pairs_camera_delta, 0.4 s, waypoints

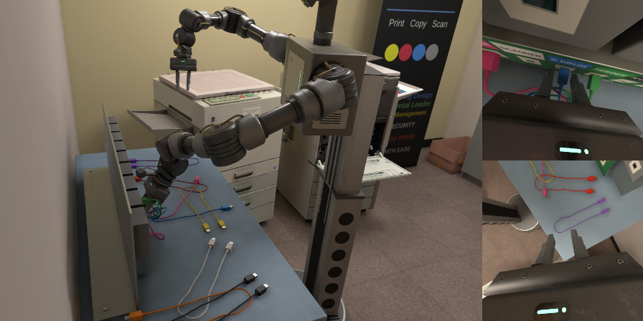R -251 -316 1663, -5 99 9, -100 -4 -6, 32. L -337 173 1290, -57 81 15, -37 -42 83, 32. Base. Camera 789, 6 -90 -43

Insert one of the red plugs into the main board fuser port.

R: position x=-37 y=+63 z=-26 rotation rx=+5.0 ry=+22.1 rz=+8.9 | L: position x=+54 y=-53 z=-14 rotation rx=+0.1 ry=+6.8 rz=+1.8 | base forward=+0 left=+0 turn_left=+0.0
